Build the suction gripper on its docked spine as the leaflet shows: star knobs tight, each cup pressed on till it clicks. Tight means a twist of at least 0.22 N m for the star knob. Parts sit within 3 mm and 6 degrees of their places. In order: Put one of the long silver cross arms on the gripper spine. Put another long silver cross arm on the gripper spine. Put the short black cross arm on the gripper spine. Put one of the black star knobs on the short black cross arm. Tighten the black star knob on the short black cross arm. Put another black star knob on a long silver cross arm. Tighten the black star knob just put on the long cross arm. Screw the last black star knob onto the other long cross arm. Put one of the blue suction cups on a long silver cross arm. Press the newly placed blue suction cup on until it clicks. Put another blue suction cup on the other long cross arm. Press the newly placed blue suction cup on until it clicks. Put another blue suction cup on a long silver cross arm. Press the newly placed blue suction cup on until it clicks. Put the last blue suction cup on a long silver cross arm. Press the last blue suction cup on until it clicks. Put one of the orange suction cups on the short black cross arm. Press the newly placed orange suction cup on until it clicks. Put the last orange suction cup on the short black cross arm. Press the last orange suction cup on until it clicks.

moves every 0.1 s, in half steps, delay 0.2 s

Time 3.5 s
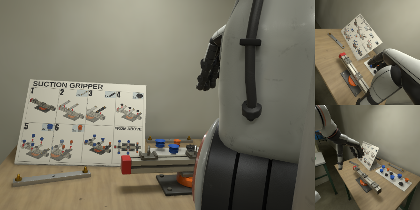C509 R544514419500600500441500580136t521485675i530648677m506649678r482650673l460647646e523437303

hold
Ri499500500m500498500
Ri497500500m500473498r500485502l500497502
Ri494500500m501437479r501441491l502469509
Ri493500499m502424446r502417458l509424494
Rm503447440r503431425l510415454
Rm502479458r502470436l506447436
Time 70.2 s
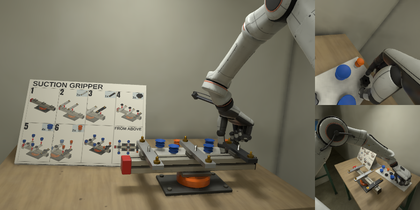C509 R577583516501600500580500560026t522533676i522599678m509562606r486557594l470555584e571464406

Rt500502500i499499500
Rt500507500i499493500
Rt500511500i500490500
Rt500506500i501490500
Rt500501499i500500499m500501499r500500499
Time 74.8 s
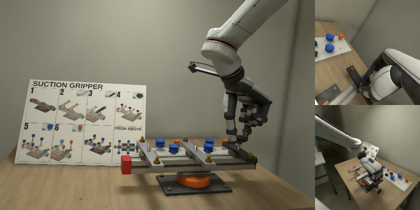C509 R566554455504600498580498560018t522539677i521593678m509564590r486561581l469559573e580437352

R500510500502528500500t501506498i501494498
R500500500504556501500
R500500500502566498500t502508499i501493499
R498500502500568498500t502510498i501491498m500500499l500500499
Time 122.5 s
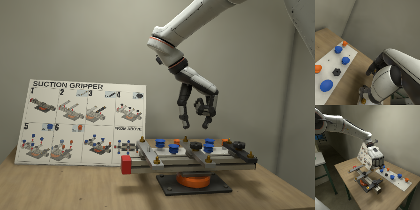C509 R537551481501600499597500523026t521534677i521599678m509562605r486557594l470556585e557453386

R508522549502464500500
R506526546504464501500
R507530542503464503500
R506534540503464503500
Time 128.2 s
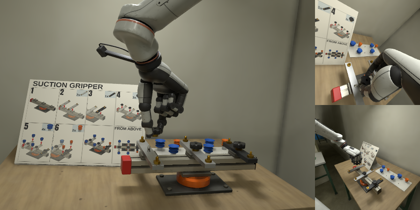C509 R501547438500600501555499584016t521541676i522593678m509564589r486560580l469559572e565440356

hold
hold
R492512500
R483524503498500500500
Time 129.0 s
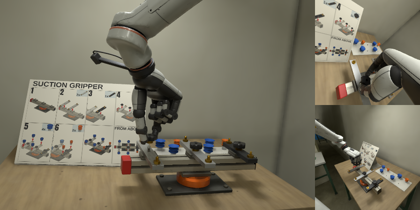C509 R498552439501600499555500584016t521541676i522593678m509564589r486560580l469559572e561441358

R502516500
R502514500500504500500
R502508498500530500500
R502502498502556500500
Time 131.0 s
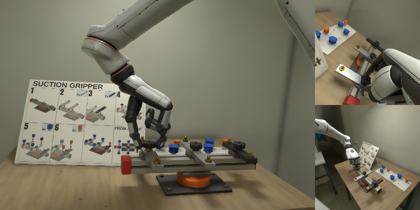C509 R498557439501600500598500521020t520539676i521597678m509564589r486560580l469559572e543452372

R497498503
R475498521
R458500532500498500500
R483500504i501496499
R516500465502498502500i501494499r501500500l499500500
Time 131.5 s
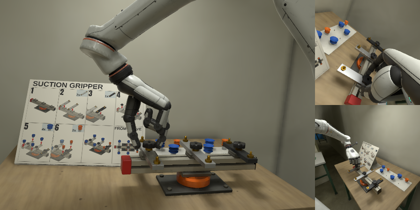C509 R494557442501600500598499521024t520538676i521603679m509564589r486560580l469559572e539456375

R517496438502498502500i500494499
R506496434500498502500i500490498
R536498467i500488498r499500500l501500500
R572498505500498500500i501489498
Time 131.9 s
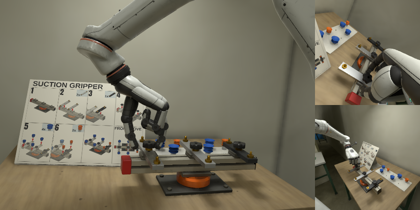C509 R495557437501600500597499523025t521538676i522605679m509564589r487560580l468559572e542452371

R546498534t500498500i500499500m500499505r499499502l501500502
R496496548498498500500t501497500i500503501m500499508r500499505l501497507
R485498562i500504501m500499508r500499505
R494498564t509504500m500500503l501498505
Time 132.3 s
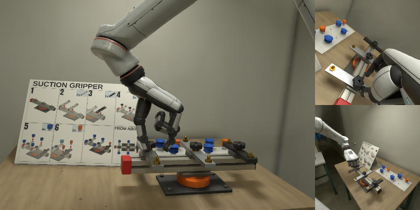C509 R504557435499600500597501524021t517536676i522593677m509563590r486560580l468559572e549448368

R467500532502498500500t509509500m500500503r500499503
R433500490t505510499m500499502
R457498460502498500500t500502500i499501500m500499504r500498504l501500502
R510498451502498500500t498499500m499499504r500498504l501500502
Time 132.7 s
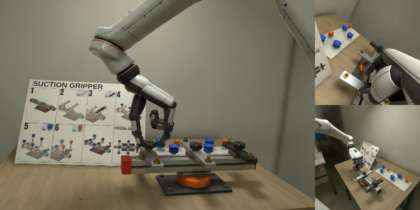C509 R499557446500600499597500526024t522534676i522597678m509563597r486559586l469556579e543453374

R522498437500498502500m499500504r500500503l501500502
R510498435i499494499r500500503l500500502
R537498469500498500500t499499500i500490499
R574498510i500491499
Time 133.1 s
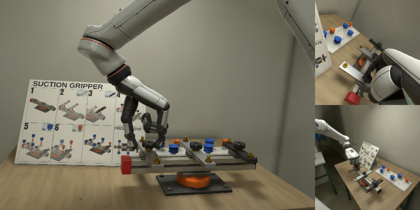C509 R495557435500600500596500528026t522536676i521605678m509561603r486557591l470556582e544450368

R546498534i500498500m500501502l501500501
R494496548498498500500i500501500r500500501
R481498559
R490500563t508505500m500500501
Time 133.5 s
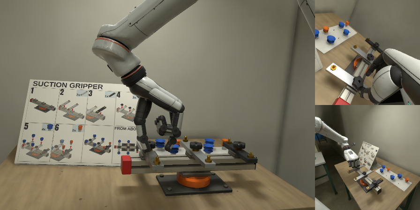C509 R503557437500600500596500529026t516532676i521597678m509561604r486557593l470556583e548449369

R465500529502498500500t509510499
R433498488t505511499
R460498459502498500500t500502500l500500501
R513500450t498499500m500500501
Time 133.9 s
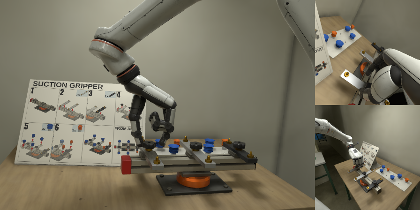C509 R498557446500600499595500531025t522534677i522599678m509562605r486557593l470556584e544453373

R523498439500498502500
R512498435i499494499
R539498469498498502500i499490499
R573498513i500491499
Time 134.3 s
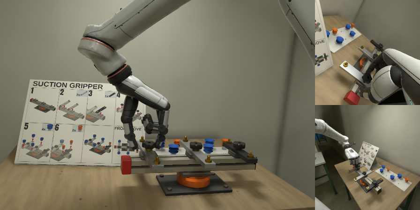C509 R496557435500600501595499533027t522535676i521605679m509562605r486557593l470556585e545450367

R545498538498498500500i500498500
R490498547i500501500
R479500559
R496500567502498500500t507504500
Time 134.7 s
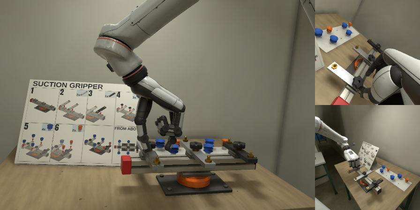C509 R504557436499600500594501534024t519534676i521596678m509561605r486557593l470556585e550447367

R509500543t507510500
R509498514t504511499
hold
Rt500504499
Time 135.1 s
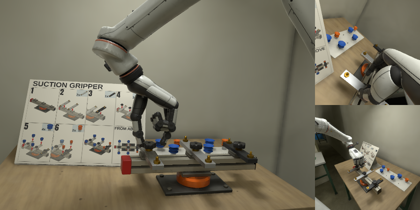C509 R502557447500600499594500535026t522532677i521598678m509562605r486557593l470556585e546451372

R495498497t499502500
R456498485t498501500
R427498468500498500500t497500500
R463500455t498497500
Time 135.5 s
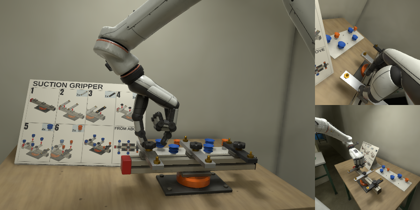C509 R500557447500600500594500535020t524539676i521598678m509562606r486557593l470556585e544452372

R516500452500498500500
R529498441498498502500t499497500
R518498434i499493499
R541500472i500490499
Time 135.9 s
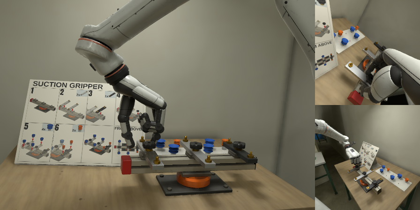C509 R495557438501600500593499537026t522536676i522605679m509562606r486557593l470556585e545450368

R572500517498498500500i500491499
R544498542498498500500i500498500
R490496549i500501500
R475498558500498498500
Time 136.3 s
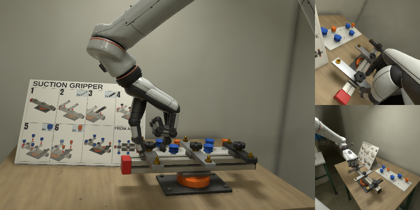C509 R505557435500600500592500538023t521535676i521596678m509561605r486557593l470556585e551446366

R485498560t508505500i500501500
R462500525502498500500t509510500
R434500482t505510499
R465498456502498500500t500502500
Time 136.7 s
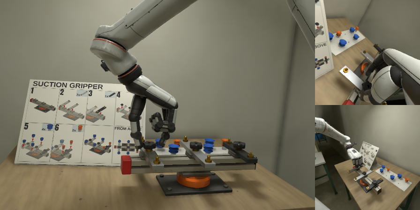C509 R499557446501600499592500540027t521532677i522598678m509562606r486557593l470556585e545451372

R519498451t498499500
R531498441500498502500
R522498437i498493499
R542498474t499499500i499490499
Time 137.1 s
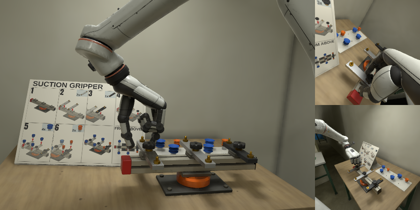C509 R494557440501600501591499541025t523536677i523604679m509562606r486557593l470556585e544451369

R572498519498498502500i500491499
R540498543i500498500
R486498546i500501500
R474498556500498498500
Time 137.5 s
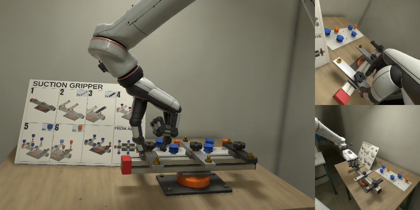C509 R503557434500600500590500543023t521535677i521597678m509561605r486557593l470556585e552446364

R483498562502498498500t507504500
R460500524t508510499
R436500476502498500500t505510499
R467498452t501502500
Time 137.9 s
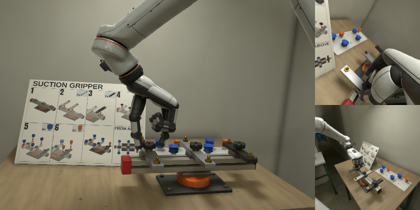C509 R500557445500600499590500544031t520528677i521598678m509562605r486557593l470556585e547449370

R521498451502498500500t498499500
R532498444498498502500
R522498437i499493499
R544498477i500490499
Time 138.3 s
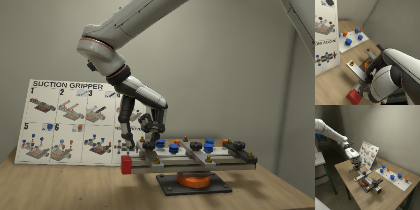C509 R494557440501600501589499546026t523536676i522604679m509562606r486557593l470556585e545450368

R571500523500498500500i501491499
R539500545i500498500
R484498546498498500500i500501500
R470498555
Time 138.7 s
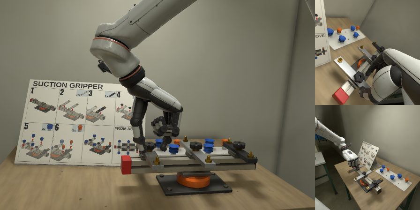C509 R505557436500600500588500548023t521535676i522596678m509561605r486557593l470556585e553445364

R479498559t508505500
R459500522502498500500t509510500
R432500475t505510499
R446498468t500502500
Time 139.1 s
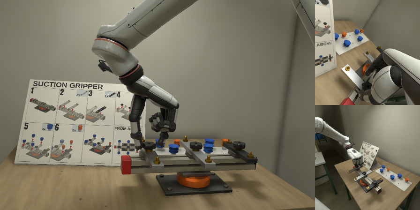C509 R499557445501600499587500548030t520528677i522598678m509562605r486557593l470556585e548449369

Rt498499500
hold
hold
R524498483500498502500t499499500
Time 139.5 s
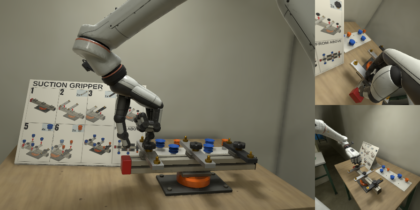C509 R490557442501600500587499549022t523536677i522598678m509562606r486557593l470556585e542452370

R545498463
R539496443
R526498436498500500500i498494499
R543500479i499490499
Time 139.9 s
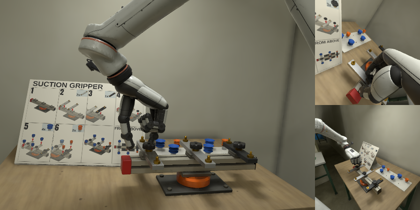C509 R494557440500600501586500551026t522535677i523603679m509562606r486557593l470556585e547449367

R570500527498498498500i500491499
R535498546498498500500i500498500
R480498545500498500500i500501500
R466498552
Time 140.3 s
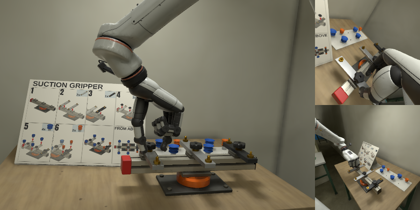C509 R505557436500600500586500552023t521534677i521597678m509561605r486557593l470556585e554445364

R475498558502498498500t508505500
R457498519t509510499
R437498470t505511499
R472498451502498502500t500502500
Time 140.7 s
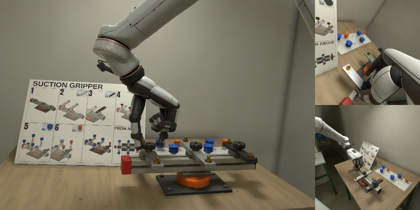C509 R498557446501600500585499553027t521531677i521598678m509562606r486557593l470556585e547449369

R524498454502496502500t498499500
R538498445
R527500440498500502500i499493499
R546500483498498500500i500490498
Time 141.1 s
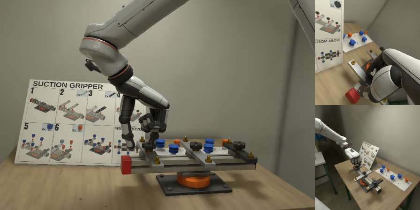C509 R494557439500600501584499555025t523536677i522604679m509562606r486557593l470556585e548448366

R567498531i500491498
R531498546i500499500
R479498542500498500500
R464500552i500501501
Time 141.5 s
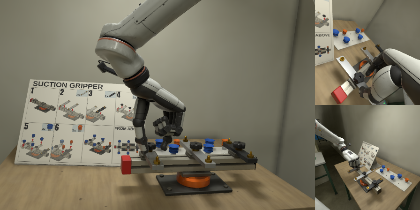C509 R504557435500600500583500556023t522535676i521597677m509561605r486557593l470556585e555444362

R474500556500498498500t508505500
R457500517t508509500
R439498469502498500500t504510499
R474496449t500502500
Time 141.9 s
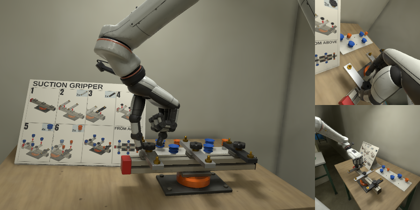C509 R498557446501600499582500557027t521532677i521599678m509561605r486557593l470556585e548449369

R528498457502498502500t498499500
R542500448
R535500440498500502500
R549498482i499489498
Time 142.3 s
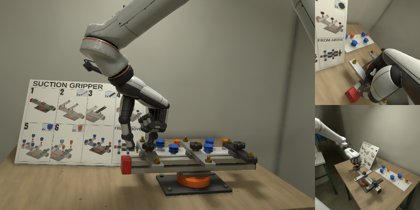C509 R495557438500600501581499559026t522536677i522605679m509562606r486557593l470556585e551446363

R564498534498498500500i500492498
R530500549i500498500
R479498542i500501500
R461498549502498498500
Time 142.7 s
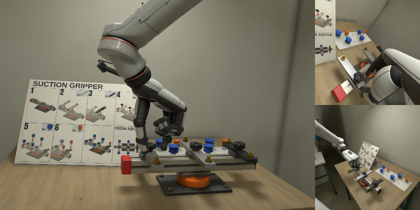C509 R504557435500600500580500560023t522535677i521597678m509561605r486557593l470556585e556443361

R474498556t509504500i500501500
R492500510t510510499
R499504459t506512498
R500500453t501507499
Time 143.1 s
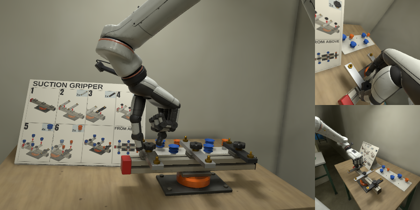C509 R499557445500600500579500561032t519527678i522598678m509561605r486557593l470556585e551447367

R502500480500500500500t498504499
Rt498502500
Rt497501500
R502498498500504500500
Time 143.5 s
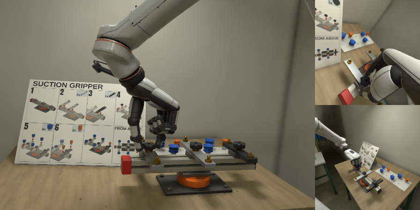C509 R498558439500600500579500561021t525537676i522598678m509562606r486557593l470556585e551446364

R502498498500522500500t497500500
R502498498500538500500
R502500500500530500500t498499500
hold
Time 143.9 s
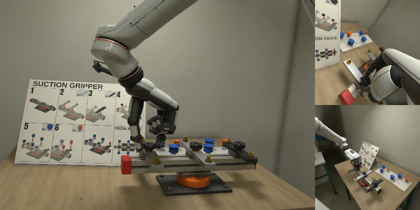C509 R498558439500600500584500555021t522537676i522598678m509562606r486557593l470556585e550447365

R502498498t500498500
Rt501502500i500498500
Rt501506500i500492500
Rt501500500i500499500
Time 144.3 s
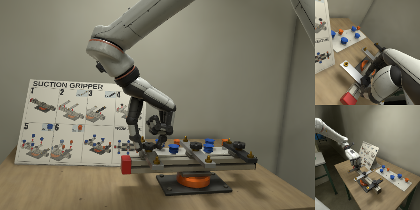C509 R498558439500600500590500543023t521536676i522598678m509562606r486557593l470556585e547449368

Rt501505499i501494498m500500498r500501499l500500499
Rt501515496i502485495m500500496r500500496l500500496
Rt502525493i503476493m500499495l501500496
Rt502525493i503477493m500500495r499500496l501501496
Rt502525493i503476493m500500495r499500496l501501496
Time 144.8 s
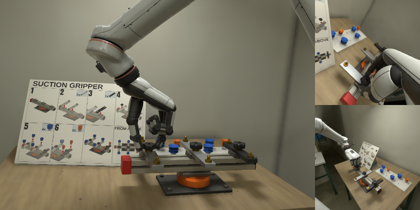C509 R498558439500600500590500544017t522540676i522593677m509562603r486557591l470556582e547449368

R502498500500502500500m500500496r500500496
R502498500500512500500m500500496r500501496l500501497
R502498498500524500500m500500496r500501496l500501497
R502498498500530500500m500500496r500501496l500501497
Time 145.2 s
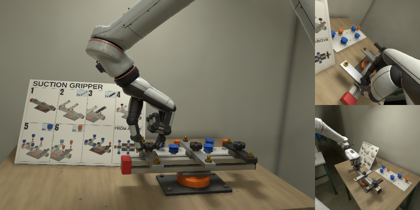C509 R498558439500600500590500543015t522540676i522593677m509561597r486557586l470557578e547449368

R502498498500532500500m500500496r500501497l500501497
R502498498500532500500
R502498498500532500500t507525493m500502498r499502498l500501498
R503498497498530502500
